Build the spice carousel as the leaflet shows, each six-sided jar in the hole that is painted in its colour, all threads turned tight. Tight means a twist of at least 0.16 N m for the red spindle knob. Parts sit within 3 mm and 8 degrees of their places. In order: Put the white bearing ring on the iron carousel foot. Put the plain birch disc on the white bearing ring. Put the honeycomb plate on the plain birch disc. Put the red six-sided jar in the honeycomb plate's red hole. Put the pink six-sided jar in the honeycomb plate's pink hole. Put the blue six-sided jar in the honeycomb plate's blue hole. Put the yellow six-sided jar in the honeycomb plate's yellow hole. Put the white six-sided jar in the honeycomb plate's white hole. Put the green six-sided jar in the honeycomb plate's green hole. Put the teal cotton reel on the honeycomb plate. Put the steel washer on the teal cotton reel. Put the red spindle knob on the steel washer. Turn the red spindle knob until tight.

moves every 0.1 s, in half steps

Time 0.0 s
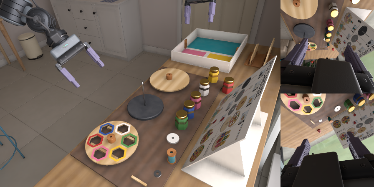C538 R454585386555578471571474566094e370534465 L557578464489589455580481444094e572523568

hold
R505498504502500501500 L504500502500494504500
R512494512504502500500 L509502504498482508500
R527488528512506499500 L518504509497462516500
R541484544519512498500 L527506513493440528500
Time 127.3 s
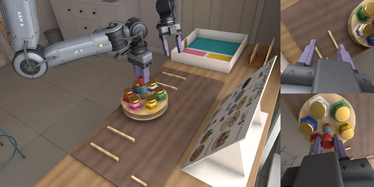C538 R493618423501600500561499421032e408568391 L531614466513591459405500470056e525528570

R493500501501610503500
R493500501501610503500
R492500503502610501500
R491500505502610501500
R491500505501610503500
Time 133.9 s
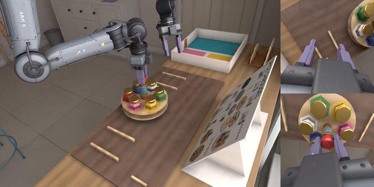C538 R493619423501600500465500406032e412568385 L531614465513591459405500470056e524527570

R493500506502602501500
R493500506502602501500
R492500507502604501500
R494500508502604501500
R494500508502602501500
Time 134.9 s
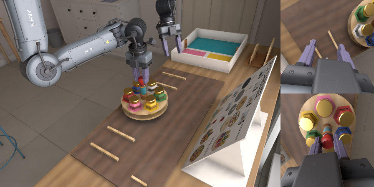C538 R492619422500600499417500555032e423567376 L531614465513591459405500470056e524528570

R500500509503548499500
R500500509503546499500
R501500507502544501500
R501500507500544500500e519500493
R501500507501546498500
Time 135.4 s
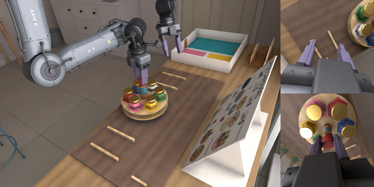C538 R492619423500600499447500585032e427567374 L531614465513591459405500470056e524528570

R501500507503546499500
R501500507503544499500
R500500504500534500500
R498500504500522500500
R498500504500518500500
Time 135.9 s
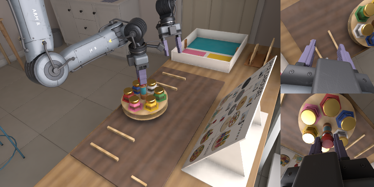C538 R493619423501600500475500597032e429567373 L531614466513591459405500470056e525528570

R498500504502516501500
R498500504502516501500
R498500504500516500500
hold
hold
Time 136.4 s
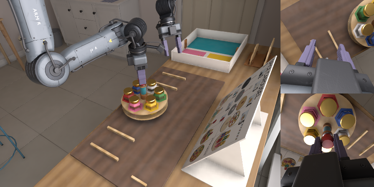C538 R492619423500600500485500599032e430567372 L531614466513591459405500470056e525528570

R498500504502504501528
hold
R498500504500502500500
hold
hold
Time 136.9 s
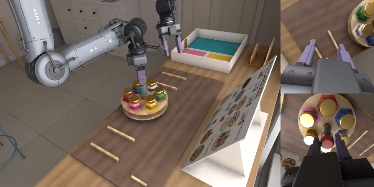C538 R492619423500600500486500599046e429567373 L531614466513591459405500470056e525528570

hold
hold
hold
R502498501
R502494501500496500500
R500486500499492497500
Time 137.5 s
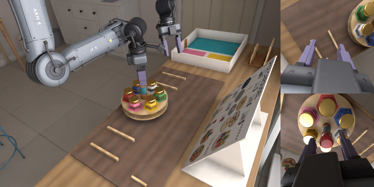C538 R492618423500600500485500599060e430567372 L531614466513591459405500470056e525528570

R501472498499486493500e514488469
R505458498499482488500
R512454494500476487500
R518456491501474485500
R527464486500474482500
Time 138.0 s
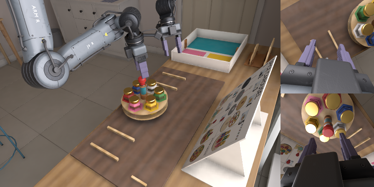C538 R495608422511599500467503594060e433563363 L531614466513591459405500470056e525528570

R535468483502474481500
R535470481504472482500
R535472483504474482500
R534474485504476482500
R528478487503480484500e450520563
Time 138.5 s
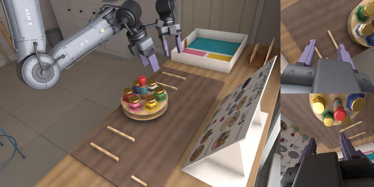C538 R504599418527596509446508584060e424566370 L531614466512591459405500470056e525528570

R519484489501486489500e461514555
R510492494501492494500e480508533
R506496496e492504516
Re498500504
hold
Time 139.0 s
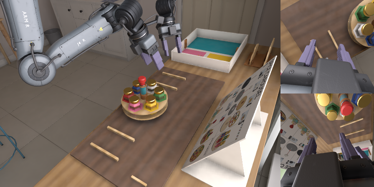C538 R507597416532594512441510580060e418568379 L531614466513591459405500470056e525528570

hold
R500500500
hold
hold
hold
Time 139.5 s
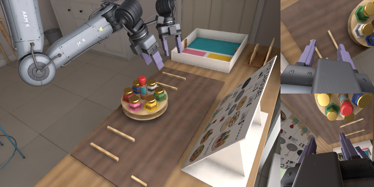C538 R507597416532594512441510580060e418568379 L531614466513591459405500470056e524528570

hold
hold
hold
hold
hold
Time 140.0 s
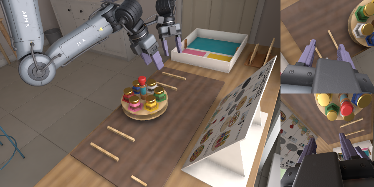C538 R507597416532594512441510580060e418568379 L531614466513591459405500470056e524528570

done
